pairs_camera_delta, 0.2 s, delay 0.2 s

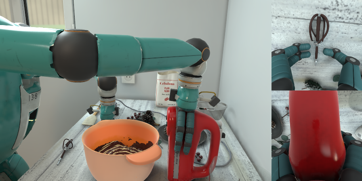R 126 129 606, -10 96 27, -12 26 -96, 110, tips 0 -64 146, 12 63 147, -12 63 147. L -108 192 869, 0 96 26, 13 -26 96, 30, tips 0 24 129, 12 -23 130, -12 -23 130. Base. Camera 1195, 0 -96 -27

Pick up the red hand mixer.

R: position x=+0 y=+6 z=+2 grip=+1 thumb thumb_x=+0 thumb_y=+0 thumb_z=+0 index index_x=+0 index_y=+0 index_z=+0 middle middle_x=+0 middle_y=+0 middle_z=+0 | L: position x=+0 y=+3 z=+1 rotation rx=+0.1 ry=-0.1 rz=+0.1 grip=+1 thumb thumb_x=+0 thumb_y=+0 thumb_z=+0 index index_x=+0 index_y=-1 index_z=+2 middle middle_x=+0 middle_y=-1 middle_z=+2 | base forward=+0 left=+0 turn_left=+0.0
